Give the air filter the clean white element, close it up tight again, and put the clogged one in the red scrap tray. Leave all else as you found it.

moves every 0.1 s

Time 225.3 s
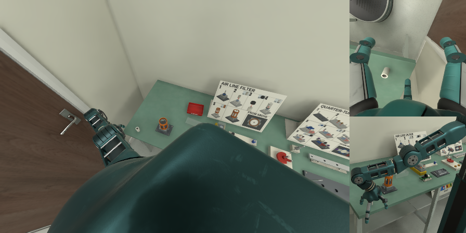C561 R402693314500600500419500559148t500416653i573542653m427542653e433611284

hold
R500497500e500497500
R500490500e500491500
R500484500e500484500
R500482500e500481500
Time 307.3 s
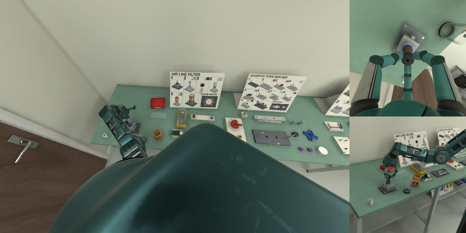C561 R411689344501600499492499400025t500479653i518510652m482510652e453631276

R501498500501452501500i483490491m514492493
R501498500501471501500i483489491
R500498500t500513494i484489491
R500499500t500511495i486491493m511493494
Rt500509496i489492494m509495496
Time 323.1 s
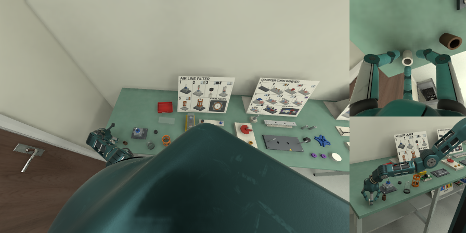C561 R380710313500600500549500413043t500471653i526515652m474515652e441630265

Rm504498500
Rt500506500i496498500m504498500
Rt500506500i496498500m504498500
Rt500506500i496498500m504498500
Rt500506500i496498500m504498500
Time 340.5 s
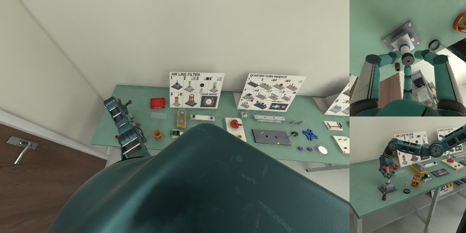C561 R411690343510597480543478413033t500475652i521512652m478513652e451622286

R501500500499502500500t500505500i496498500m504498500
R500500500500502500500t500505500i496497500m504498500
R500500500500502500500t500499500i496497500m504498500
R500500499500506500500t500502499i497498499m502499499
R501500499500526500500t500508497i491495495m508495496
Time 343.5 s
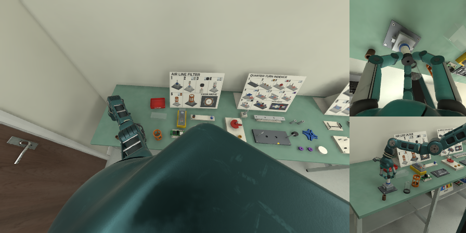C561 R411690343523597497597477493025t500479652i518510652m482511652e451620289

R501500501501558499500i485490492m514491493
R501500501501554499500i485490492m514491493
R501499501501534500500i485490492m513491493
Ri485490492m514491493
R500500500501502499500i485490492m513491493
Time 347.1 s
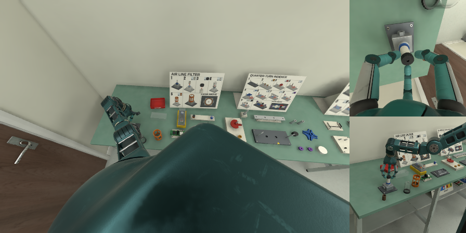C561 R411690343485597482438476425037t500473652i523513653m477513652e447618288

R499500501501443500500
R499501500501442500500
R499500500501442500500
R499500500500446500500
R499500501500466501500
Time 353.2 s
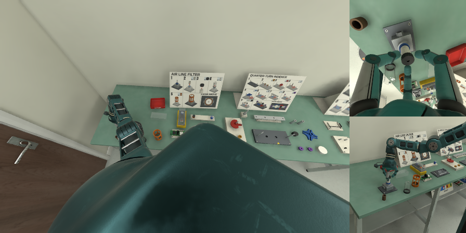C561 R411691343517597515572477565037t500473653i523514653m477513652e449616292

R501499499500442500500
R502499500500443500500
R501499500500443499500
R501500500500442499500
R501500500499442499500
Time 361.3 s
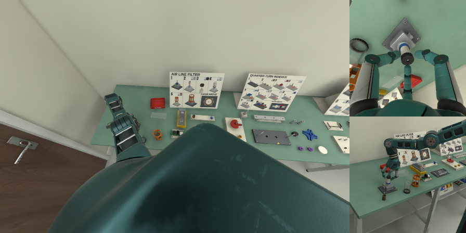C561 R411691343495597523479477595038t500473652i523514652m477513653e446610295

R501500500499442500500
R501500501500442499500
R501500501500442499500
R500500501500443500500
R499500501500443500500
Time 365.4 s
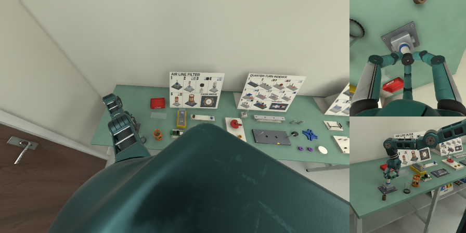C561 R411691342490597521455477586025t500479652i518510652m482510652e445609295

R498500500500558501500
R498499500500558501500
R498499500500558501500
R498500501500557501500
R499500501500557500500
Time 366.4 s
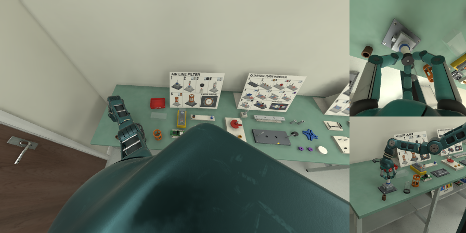C561 R410691343523597498597477493025t500479652i518510652m482510652e451620289

R501500501501557500500
R501500501500554500500
R501499501501534500500
R500500500501513500500
Rt500511496i488492494m514491493
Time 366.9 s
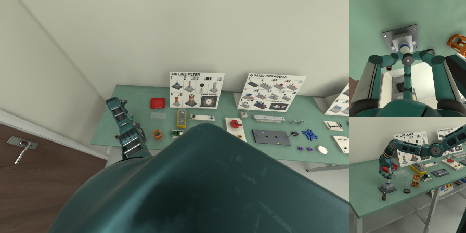C561 R410691343515598484568478430025t500479652i518510652m482510652e451623286

Rt500512495i486491493m515490492
Rt500510496i489493495m512492494
Rt500503498i496498498m504497498
R500500500500499499500t500499500i501500500m499500500
R500500500500498499500t500499500
R500500499500493500500t500498500i501501500m499501500
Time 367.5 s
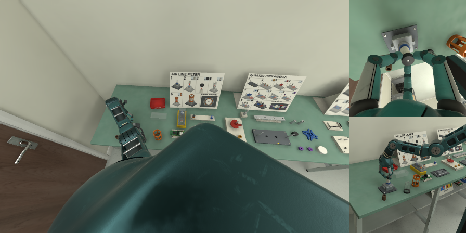C561 R410691343517597484570477432029t500477652i520511652m481511653e451622287

R500500499499474500500t500498500i502501500m498501500
R500500498499454500500t500496500i503502500m497502500
R500500499500443500500
R500500499500441500500t500499500m497502500
R500499499500441500500
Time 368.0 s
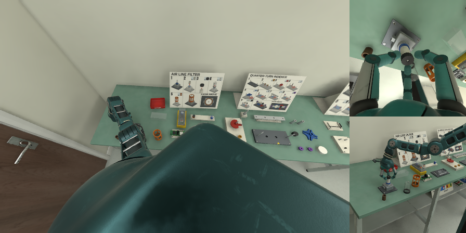C561 R411691343523597503597476511036t500473652i523513652m477513653e451620289

R500500498500441501500t500499500
R500500499499441501500t500499500
R501500499499441500500i501500500
R501499499500441500500
R501500499500445500500
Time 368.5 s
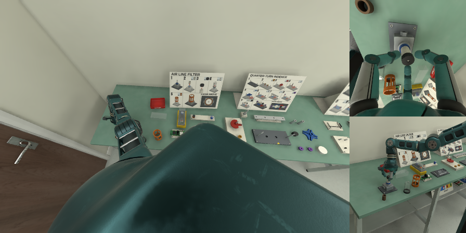C561 R411691343508597522536477590038t500473652i523514653m476514653e448615293

R501499499500465500500
R500499499499486499500
hold
hold
R500501500500501500500t500502500i497499500m503498500
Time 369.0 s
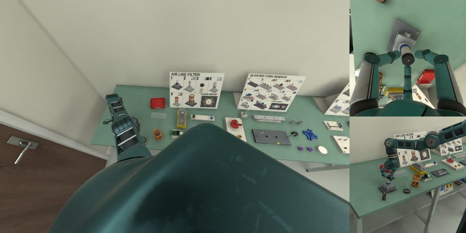C561 R411691342504597522516478596038t500473652i523514653m476514653e447612294

R500500501501502500500t500504500i496497500m505497500
R501500501500502500500t500504500
R501500500500502500500t500504500i495497500m505497500
R500500500500502500500t500504500i495497500m505497500
R499500500500506500500t500499500i499500500m505497500
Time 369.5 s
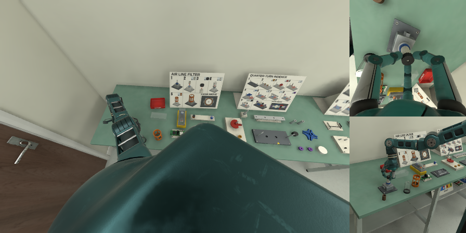C561 R411691343505597522520477595027t500477653i519511653m482511654e447612294

R499500500500526500500t500507497i490494495m510494495
R499500501500547500500t500515493i481489489m519489488
R498500500500557500500t500516493i481489489m519489488
R498500501501559501500t500517492i479488487m521488487
R499500501501559501500t500515493i481489489m519489488
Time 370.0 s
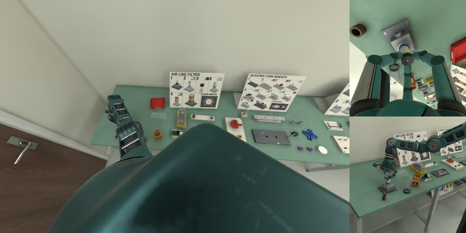C561 R411691343521597510586477545024t500478652i518510652m483510653e449617291

R499499502501559500500i482489490m518489489
R499500502500559500500t500516493i479488488m521488487
R500500502501559500500t500518492i477486486m523486485
R501499502501559500500t500520490i475485483m526485482
R501500501501556500500i475485484
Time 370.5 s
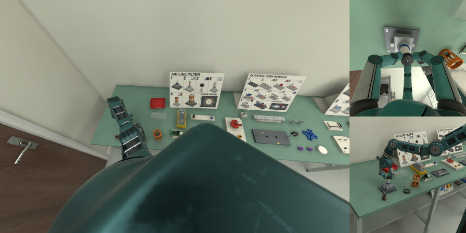C561 R411691343519597487581477447024t500479651i517510652m482510653e451622288

R500500501501536500500
Ri476486485m527484481
R499500499500503500500
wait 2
Rt500514493i482489489m521487487
R499499499500500499500t500505498i493496497m508495496
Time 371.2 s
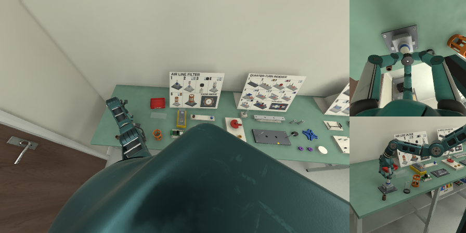C561 R410691343515598484568478430024t500479651i517510652m482510653e451623286

Rt500499500i501500500m499500500
R499500499499499500500t500499500
R500500499t500498500i501501500m499501500
R500497499t500498500m498501500
R501483499500499500500t500494500i505503499m494503499
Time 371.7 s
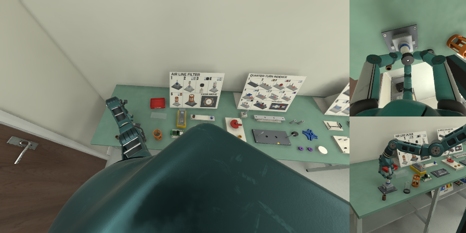C561 R410690343516597484569477431030t500476651i520511652m480512653e451622287

R503470497501497500500t500488500i512507499m489506499
R512472488502491502500t500484501i515509500m486508500
R523483477503482504500t500489501m490506500
R534493466504474506500
R540498460504469508500t500499500i502501501
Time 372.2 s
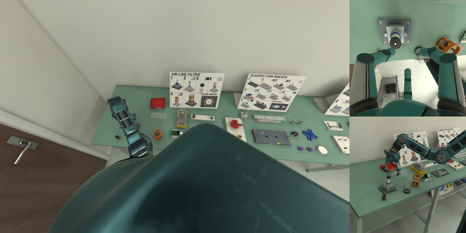C561 R419680335513599493585485449063t500460652i534520652m466520653e461634276

R542502459503468509500
R538507463502470509500
R528518473501477506500
R518528483500485504500
R509522492499492502500
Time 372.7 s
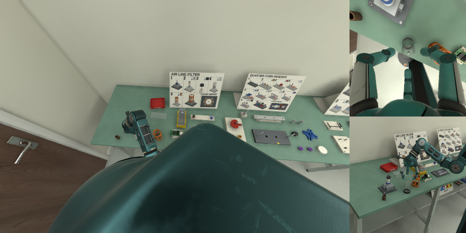C561 R434684319501600501599499490064t500460652i535520653m465520653e477645258

R503509497
hold
hold
R500507500
R500515500
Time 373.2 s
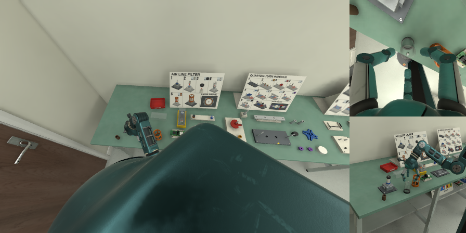C561 R436689318500600500600500494064t500460652i535520653m465520653e478645257

R500521500
R500523500
R500525500
R500524500
R500516500500500500500
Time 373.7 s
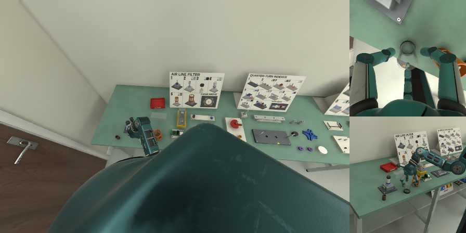C561 R436701318500600500600500494064t500460652i535520653m465520653e478646256

hold
hold
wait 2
Rt500503500i497498500m503499500
Rt500505500i495497500m504497500
hold
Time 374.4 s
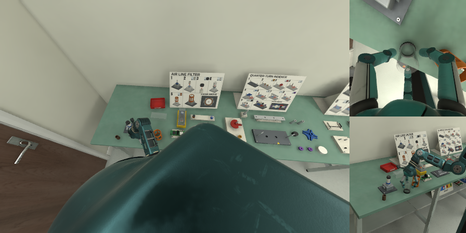C561 R436703318500600500600500494057t500464652i532518653m468519653e478646256

Rt500505500i495497500m504497500
Rt500505500i495497500m504497500
Rt500505500i495497500m504497500
Rt500505500i495497500m504497500
Rt500504500i495497500m504497500
Rt500499500i499500499m501499500
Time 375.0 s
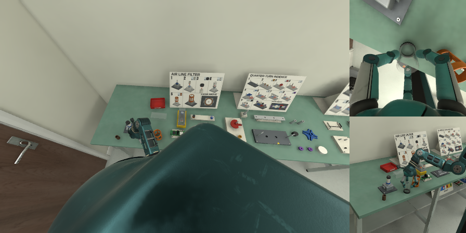C561 R436703318500600500600500494043t500470653i526515653m474515653e478646256

Rt500505498i492495496m507496497
Rt500512496i485491493m514492494
Rt500516494i480488491m519489491
R500499500
R500492500
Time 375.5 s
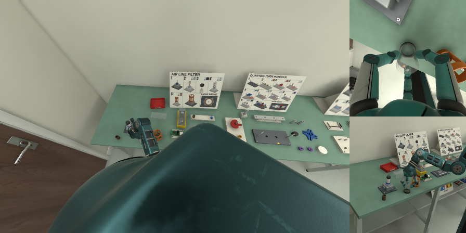C561 R436703318500600500600500494040t500472652i524514652m475515652e478646256

R500483500
R500471500
R500461500
R500454500
R500452501
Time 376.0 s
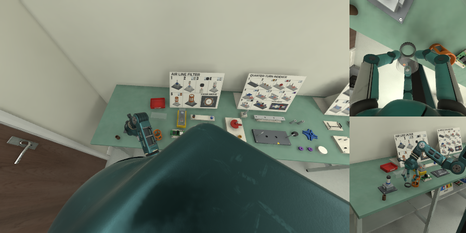C561 R436686318500600500600500494040t500472652i524514652m475515652e478645257

R496455505500497500500
R490461510500492500500
R480475519499484500500
R471489529499477499500
R465497535499472499500
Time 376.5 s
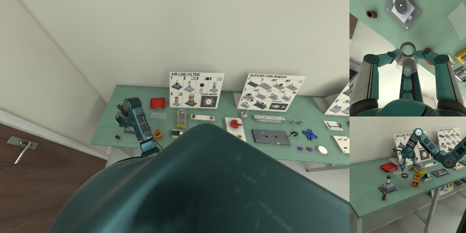C561 R428670326500600500599500516040t500472652i524514652m475515652e470638273

R464499536500470500500
R466499534500472501500
R470500529500475501500
R479506520500482501500
R488512511501489501500
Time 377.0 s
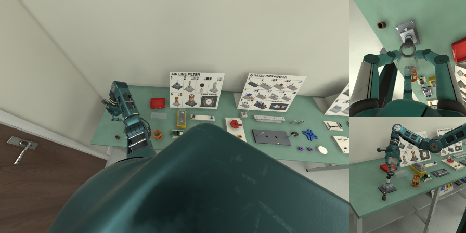C561 R412671341500600499581500559040t500472652i524514652m475515652e457619294

R495510505
hold
R501500500500500500500
hold
hold
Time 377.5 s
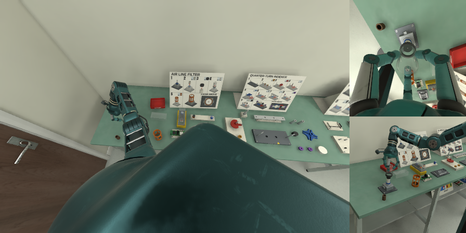C561 R411673343500600500578500562040t500472652i524514652m475515652e455616296

R499505500
R499512499
R499518499
R500522499
R500525500
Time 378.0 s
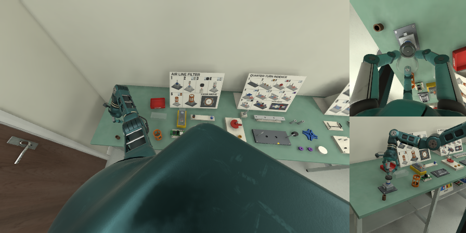C561 R411679343500600500578500562040t500472652i524514652m475515652e455616296

R500525501
R500520501
R500514500
R500510500
R500509500t500515494i482489492m518488491
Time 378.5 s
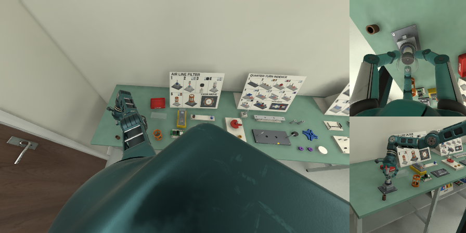C561 R411690343500600500578500562040t500472652i524514652m475515652e454612298

R500505500500502500500
R500501499500507500500m518488492
R500501499500520500500
R500501500500534500500
R500501499500543500500
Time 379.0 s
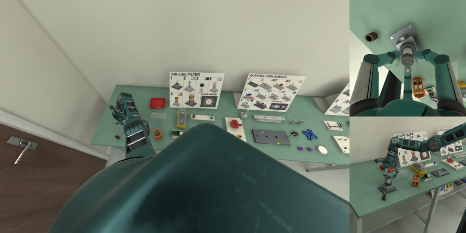C561 R410691343500600500592500539040t500472652i524514652m475515652e457620293

R500501499500547500500m518488492
R500502499500548500500m518488492
R500502499500549500500m518488492
R500501499501549500500m518488492
R499501499501548500500m518488492
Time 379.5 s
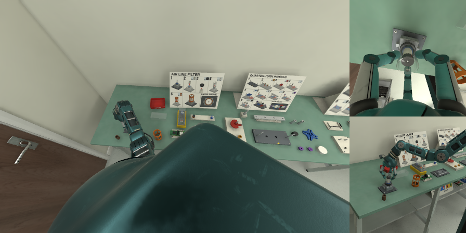C561 R411691343500600500589500455040t500472652i524514652m475515652e460632279

R499501499500535500500m518488492
R499501499500516500500m518488492
Rm518488492
Rm518488492
Rt500513495i483490493m516489493
Rt500506498i492495497m508495497
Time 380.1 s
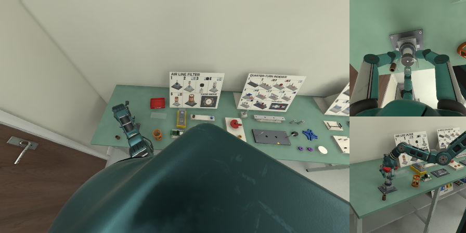C561 R410691343500600500571500430040t500472652i524514652m475514652e460634276

R500501499500499500500t500499500i500500501m500500501
R500501499500498500500i501500500m499501500
R500501500499497499500t500499500i501501500m499501500
R500502500497481496500t500498499i501501499m498501499
R499501500496460493500t500497500i503502500m497502500
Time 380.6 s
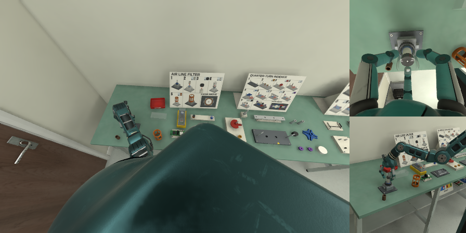C561 R411692343504600498584495446046t500468652i527515652m473516652e459633278

R498500500496447490500t500497500i503502500
R498499501497443489500i502501500
R498499500499442489500i502501500
R498499499501442491500m499501500
R500499498502442494500
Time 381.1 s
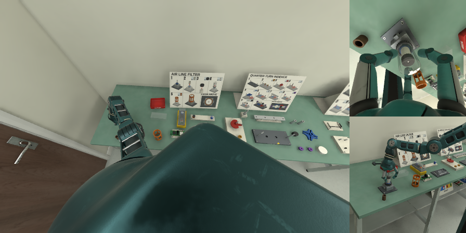C561 R411692343521597511587476544052t500466652i530517653m470517652e451619290

R501499498501442498500t500499500
R502499499500443500500
R502499500500443500500
R502499500500442500500
R501500500500442500500
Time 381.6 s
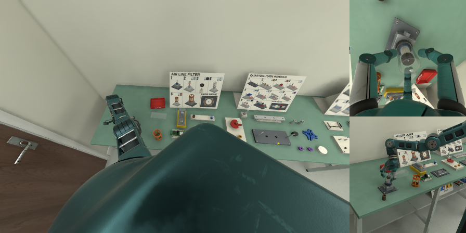C561 R411691343503597525514475596053t500465652i530517653m470517652e447614293

R501500500500443500500
R501499500500443499500
R501499500500443499500
R501500501500442500500
R501500501500442500500
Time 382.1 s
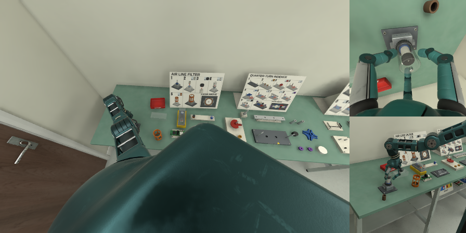C561 R411691343478597513418475551053t500465652i530517653m470517652e446613293

R500500501500442499500
R499500501500442499500
R499499501500443500500
R499500501500443500500
R499500501501442500500
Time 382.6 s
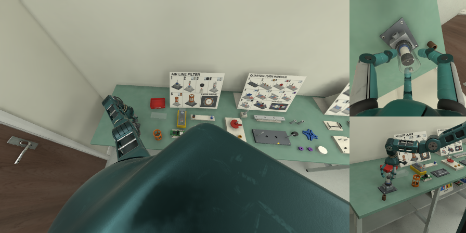C561 R411691343478597488415475454053t500465652i530517653m470517652e447616291

R499499501501442500500
R499500501500443500500
R498500501500443500500
R499500500501442500500
R499500500501442500500
